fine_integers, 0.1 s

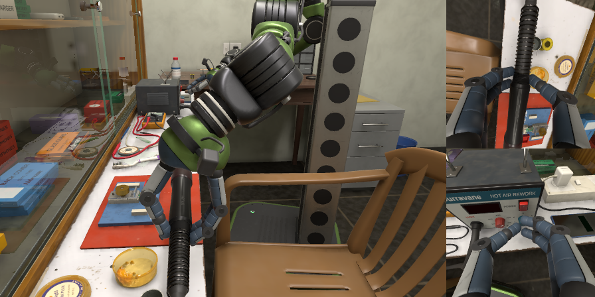R 443 -120 78, 83 19 -52, 27 -96 7, 0, tips 0 -8 143, 12 8 145, -12 7 145. L 151 808 90, 12 24 -96, 91 36 21, 20, tips 0 20 145, 12 -17 145, -12 -19 145. Base. Camera 23 1133 348, 20 -90 -38, -98 -22 2
44266,-12032,7823,-26445,-4191,-15080,0,0,-752,14336,1152,848,14480,-1151,737,14504,15123,80827,8975,-17113,-25613,-4209,2046,0,1951,14487,1151,-1691,14540,-1152,-1920,14487,0,0,0

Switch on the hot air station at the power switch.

45148,-11919,8883,-27864,-5721,-14532,402,0,-1113,14564,1151,988,14671,-1151,1020,14693,15125,80820,9059,-17123,-25572,-4243,562,0,-936,13093,1151,776,13302,-1151,594,13475,3,4,0
